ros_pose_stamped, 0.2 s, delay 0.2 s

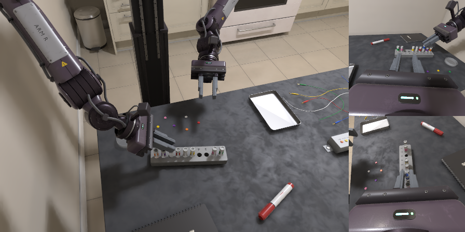R 560 -72 74, 18 75 -64, 97 -24 0, 12. L 430 84 109, 92 -34 -21, -34 -94 0, 30. Camera 944 -159 642, -64 17 -75, 27 96 -1
right_pose: {position: {x: 0.5596, y: -0.0723, z: 0.0743}, orientation: {x: -0.713, y: -0.559, z: -0.332, w: 0.264}}
right_gripper: {position: 0.0125}
left_pose: {position: {x: 0.4302, y: 0.0837, z: 0.1095}, orientation: {x: 0.764, y: -0.137, z: 0.621, w: 0.109}}
left_gripper: {position: 0.0303}

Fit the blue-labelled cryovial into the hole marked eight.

right_pose: {position: {x: 0.5589, y: -0.0726, z: 0.0710}, orientation: {x: -0.713, y: -0.559, z: -0.332, w: 0.264}}
right_gripper: {position: 0.0069}
left_pose: {position: {x: 0.4299, y: 0.0836, z: 0.1095}, orientation: {x: 0.764, y: -0.137, z: 0.621, w: 0.109}}
